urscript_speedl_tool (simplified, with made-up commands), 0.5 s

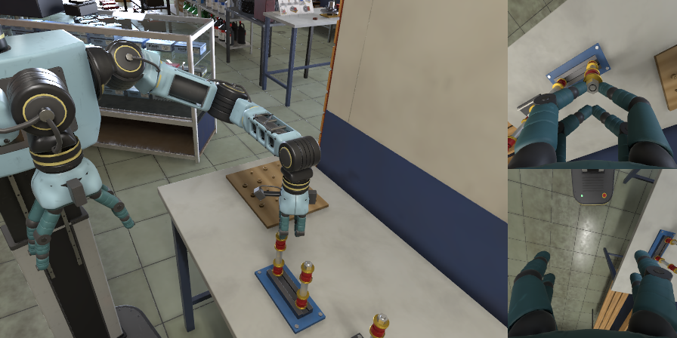R -251 410 407, 0 100 0, 74 0 67, 112, tips 19 -66 131, 19 66 131, -19 66 131, -19 -66 131. L 108 618 639, 0 100 0, 3 0 100, 12, tips 18 14 130, 19 -14 131, -19 -6 128, -19 5 128. Base. Camera 802, 2 57 82, 100 -3 0

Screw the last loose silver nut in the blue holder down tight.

right: speedl(in_tool([0.000, 0.000, 0.000, 0.00, 0.00, 0.00]), a=5)
right: rq_move(0)
right: set_thumb([0.000, 0.000, 0.000])
right: set_index([0.000, 0.000, 0.000])
right: set_middle([0.000, 0.000, 0.000])
right: set_ring([0.000, 0.000, 0.000])
left: speedl(in_tool([0.020, -0.035, 0.000, 0.00, 0.01, 2.18]), a=5)
left: rq_move(255)
left: set_thumb([0.000, 0.000, 0.000])
left: set_index([0.000, 0.000, 0.000])
left: set_middle([0.000, 0.000, 0.000])
left: set_ring([0.000, 0.000, 0.000])
set_base([0.000, 0.000, 0.000])
